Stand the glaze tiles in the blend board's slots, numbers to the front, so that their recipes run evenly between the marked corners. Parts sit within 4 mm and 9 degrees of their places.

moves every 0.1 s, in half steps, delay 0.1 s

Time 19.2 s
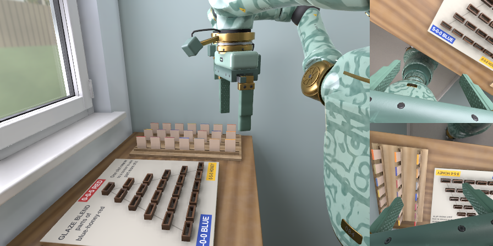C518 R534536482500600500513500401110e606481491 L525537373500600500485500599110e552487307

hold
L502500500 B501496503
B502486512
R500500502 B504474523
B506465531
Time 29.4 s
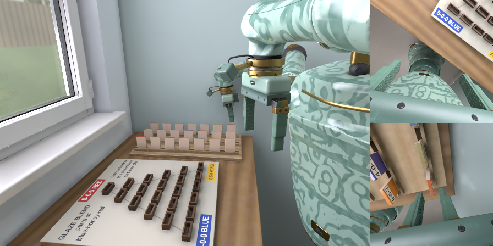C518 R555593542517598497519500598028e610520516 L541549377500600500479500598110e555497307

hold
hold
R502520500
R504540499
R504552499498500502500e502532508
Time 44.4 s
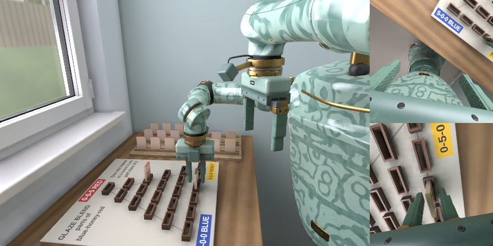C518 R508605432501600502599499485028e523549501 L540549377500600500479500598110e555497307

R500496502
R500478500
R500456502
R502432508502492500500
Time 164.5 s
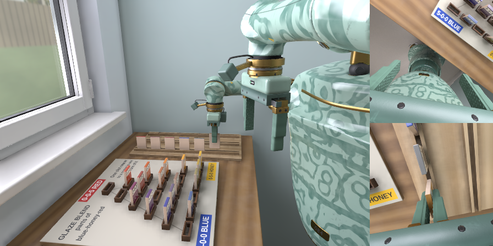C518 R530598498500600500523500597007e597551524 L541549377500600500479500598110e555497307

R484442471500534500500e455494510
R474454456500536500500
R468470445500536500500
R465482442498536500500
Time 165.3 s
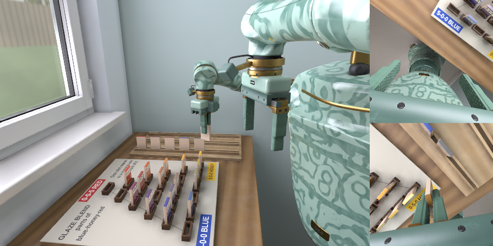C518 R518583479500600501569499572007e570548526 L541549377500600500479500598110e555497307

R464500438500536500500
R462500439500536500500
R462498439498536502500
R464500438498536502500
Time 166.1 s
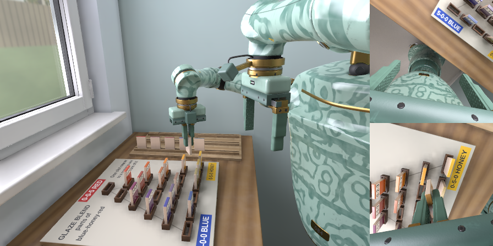C518 R502584452501600502596499526007e538537514 L541549377500600500479500598110e555497307

R474540456498536500500
R482552471498536500500
R491552486500532500500
R497540497500526502500
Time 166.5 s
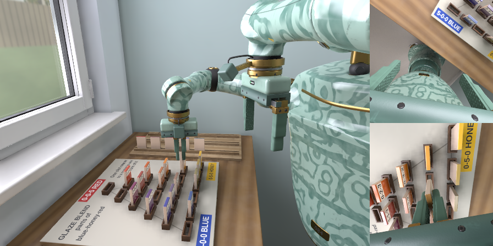C518 R496593443501600501600499499007e528538507 L540549377500600500479500598110e555496307

R500522500498518502500
R502508502
R502500502500502500500
hold
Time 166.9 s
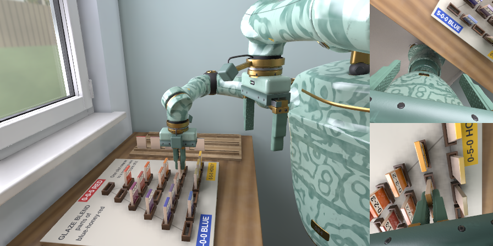C518 R496599442501600501599499485007e528540506 L541549377500600500479500598110e555496307

hold
R500506500502502500500
R498512500
R498520500
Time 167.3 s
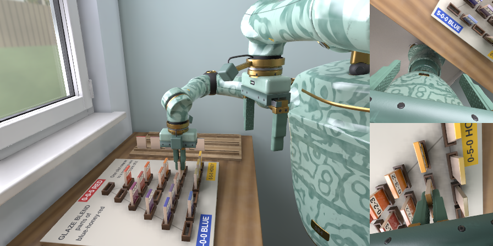C518 R496600442501600502599499484007e527540506 L541549377500600500479500598110e555496307

R500526500
R502522500
R502514500500500500521
R502508500
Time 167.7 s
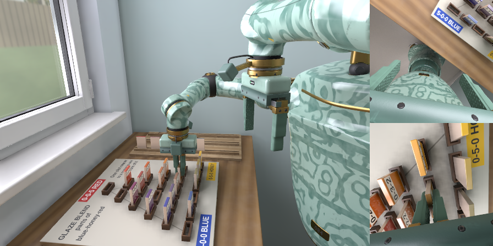C518 R495605442501600502599499484007e527542506 L540549377500600500479500598110e555496307

hold
hold
R500496500
R500482500
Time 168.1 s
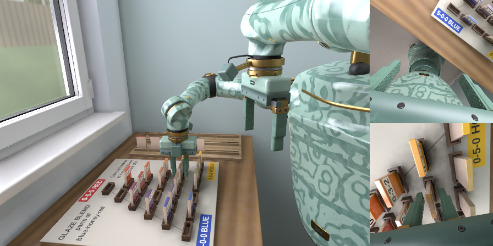C518 R496606442501600502599499484028e527543506 L541549377500600500479500598110e555496307

R502468500
R502454502500496500500
R501446506500488500500
R503452522500478500500
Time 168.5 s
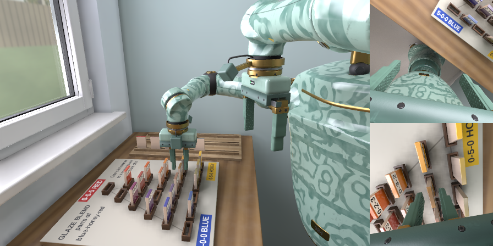C518 R495596443501600502599499488028e528540506 L541549377500600500479500598110e555496307

R502462536500470500500
R504474548500464500500
R505484554500464502500
R506490556500464502500
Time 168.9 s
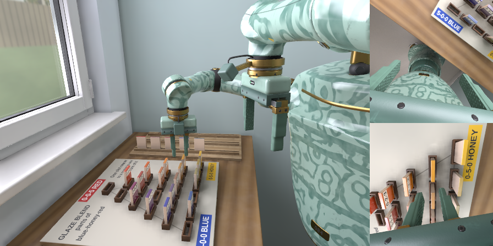C518 R496591451500600502599499510028e533538511 L541549377500600500479500598110e555496307

R508494556500464500500
R510496557502462500500
R513498559502462500500
R514498556500464500500
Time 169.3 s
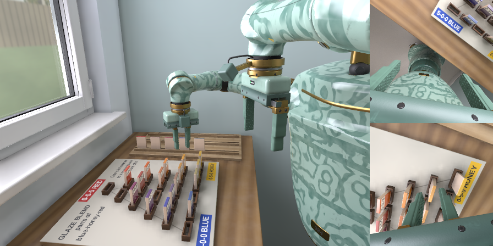C518 R498589463500600501593500538028e543540517 L541549377500600500479500598110e555497307

R514500556500464500500
R516500556502462500500
R520500553502462500500
R521498553500464500500e550518514
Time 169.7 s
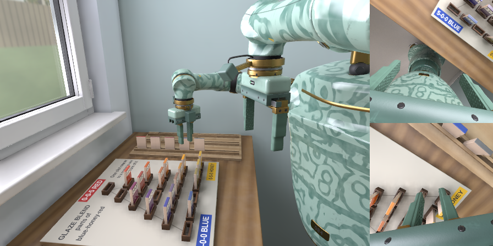C518 R501590476500600501579499562028e554543522 L541549377500600500479500598110e555497307

R523498552500464500500e552520512
R523500552502462500500e551518510
R525500552502462500500e549512508
R527502551502464500500e551510508
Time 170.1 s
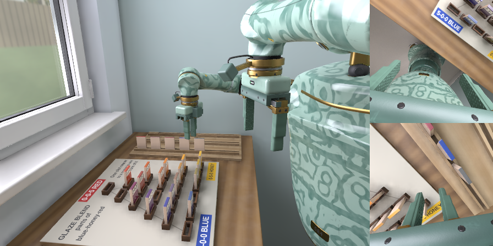C518 R507590489500600500555500583028e568548525 L540549377500600500479500598110e555497307

R529504549502464500500e550510506
R531510549502462500500
R530514545500464500500
R521518530500470500500
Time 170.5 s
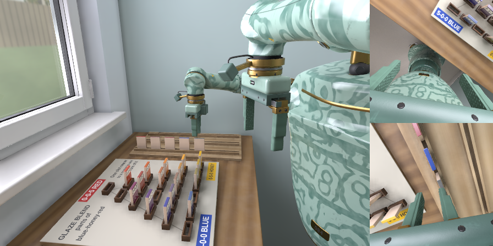C518 R512591498500600500533500594028e576549526 L541549377500600500479500598110e555496307

R512518516502476500500
R506510507502486500500
R502502502
hold
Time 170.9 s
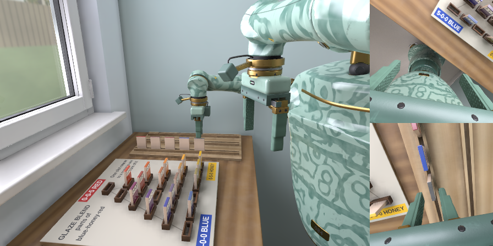C518 R514594502500600501519499598028e582549526 L541549377500600500479500598110e555497307

hold
R500516500500500498500
R500534500
R502544500e504514499
R502546500
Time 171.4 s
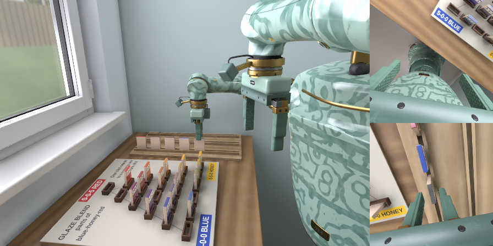C518 R514598502501600501519499598028e582549526 L541549377500600500479500598110e555496307

R502534500
R500518500
hold
R500500500
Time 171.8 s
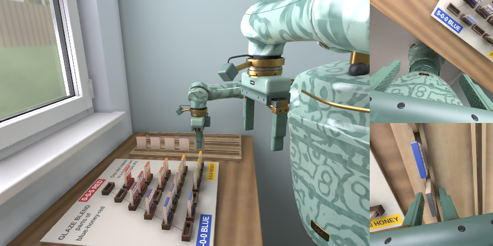C518 R514606502501600501519499598028e582551526 L541549377500600500479500598110e555497307

R502500500500500500472
hold
hold
hold
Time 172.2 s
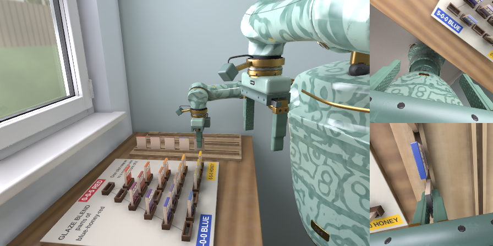C518 R515606502501600501519499598007e582551526 L541549377500600500479500598110e555497307

R500496500
R500484500
R502470500
R502450498500508500500
R499432496500518500500e488494501
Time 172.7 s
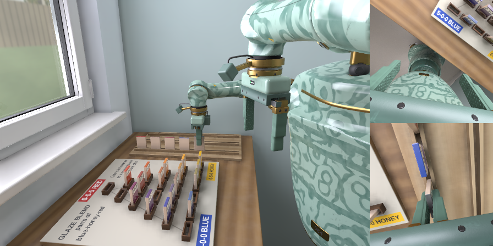C518 R515601502501600500520499598007e582550526 L541549377500600500479500598110e555497307

R490426480500528500500
R479430459498534500500
R471450441500534500500
R464468426500534500500
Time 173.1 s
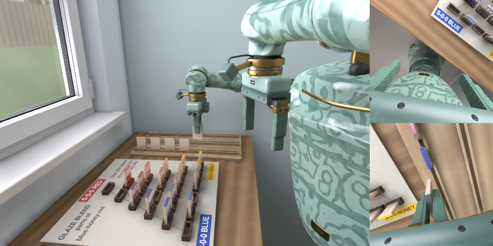C518 R512588497500600500538500593007e576548526 L541549377500600500479500598110e555497307

R464484418498536500500
R467494413498536500500
R473498412498536500500
R476500409498536500500
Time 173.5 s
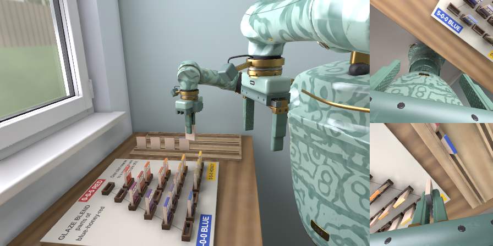C518 R504583477501600501564499577007e555543522 L541549377500600500479500598110e555496307

R482500408498534500500
R487500409500534500500
R493500408500536500500
R496500407498536500500e431474455
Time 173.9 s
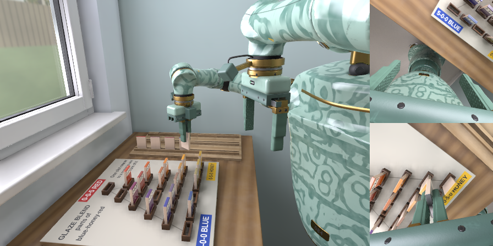C518 R500583460501600501580499560007e543539517 L541549377500600500479500598110e555496307

R501498408498536500500e434480451
R507498407498536500500e435484446
R513502407498534500500e439492444
R515506409498534500500
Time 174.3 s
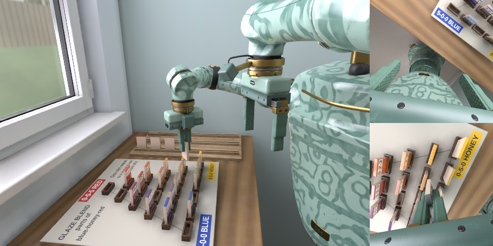C518 R500583440501600502593499536007e527535505 L541549377500600500479500598110e555497307

R520518412498536500500
R520532420498536500500
R516548441498536498500
R512558463498534498500
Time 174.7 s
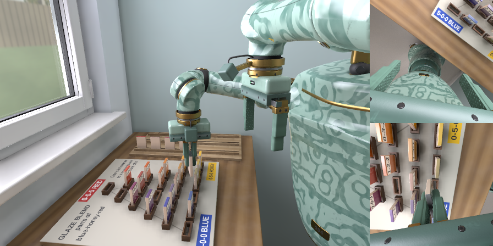C518 R505589419500600502600499506007e513538489 L540549377500600500479500598110e555496307

R507552484498530500500
R503536495500524500500
R500518500500514500500
hold
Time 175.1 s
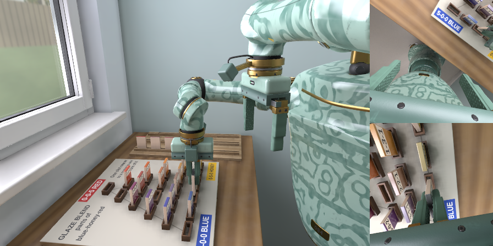C518 R506598416501600501599499487007e512543487 L540549377500600500479500598110e555496307

hold
hold
R500504500
R500512500502500502500
R500522500
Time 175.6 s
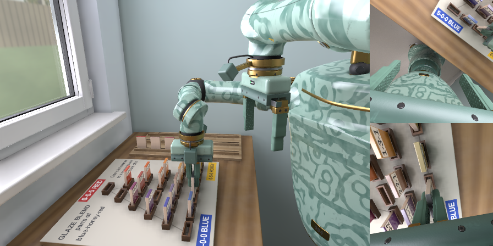C518 R505600416501600501599499485007e512544487 L541549377500600500479500598110e555496307

R500526500
R500522500
R502516502500500500521
R502508500
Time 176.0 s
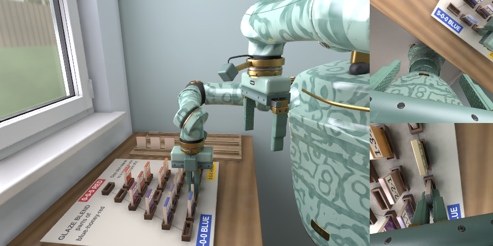C518 R505605416500600502599500485007e512547487 L540549377500600500479500598110e555496307

hold
hold
R500496500
R500482500
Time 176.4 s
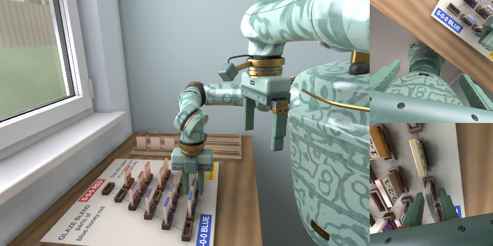C518 R505606416501600502599500485028e512547487 L541549377500600500479500598110e555496307

R500462502
R500444508500494500500
R498434519500486500500
R490446541500476500500
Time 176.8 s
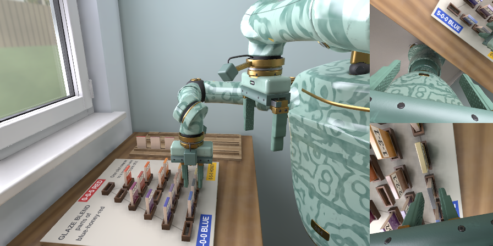C518 R505598416500600502599500487028e512543487 L540549377500600500479500598110e555496307

R485464563500466500500
R483480575500464500500
R484490577500464500500
R484496577500464502500
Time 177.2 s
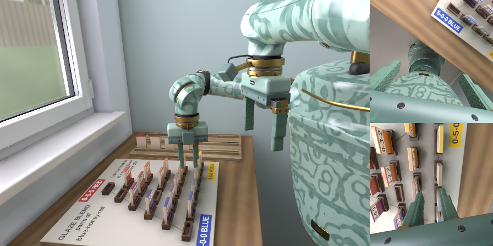C518 R502589429500600501600500509028e520538498 L541549377500600500479500598110e555496307

R486498579502464502500
R488498580502464500500
R490498580500464500500
R492500579500464500500
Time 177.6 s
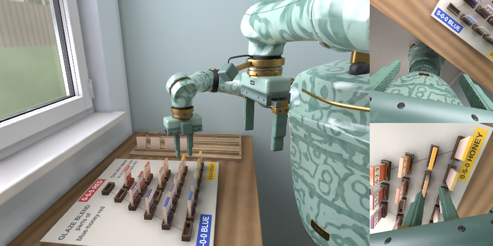C518 R498589448500600501592499539028e535539512 L541549377500600500479500598110e555496307

R492500579502464502500
R494500579502464502500
R497498580502462500500
R499498580502462500500
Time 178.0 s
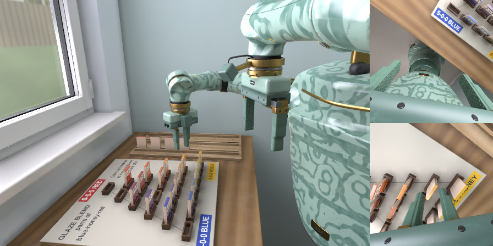C518 R497589463500600500580500560028e544541518 L541549377500600500479500598110e555496307

R501498580500464500500
R503500579500464500500
R503500581502464502500e546516515
R507500580502464502500e542516514
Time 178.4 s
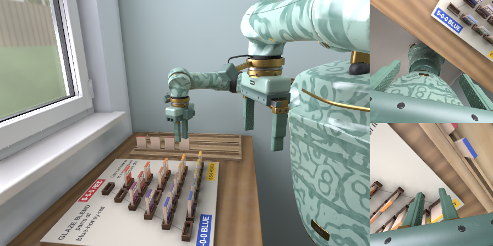C518 R497589481500600500560500580028e556543522 L541549377500600500479500598110e555496307

R508504578502464500500e539512512
R507510572502464500500e535508509
R507516564502464500500e530506508
R507520543502468500500e521506504
